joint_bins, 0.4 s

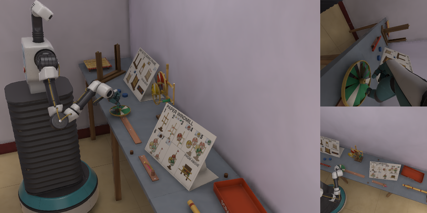R joints -2 30 134 55 -73 -73, 432 -208 848, 61 -3 -79, 6 100 0, 17, tips 15 25 125, 15 69 125, 6 44 74, -10 40 66, -22 39 59. Torso joints 294. Base. Camera -164 -2173 1917, 36 81 -47, 91 -41 1

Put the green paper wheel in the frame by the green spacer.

127 129 127 129 131 125 44 128 128 128 128 128 128 128 128 128 128 128 128 128 128 128 128 128 128 128
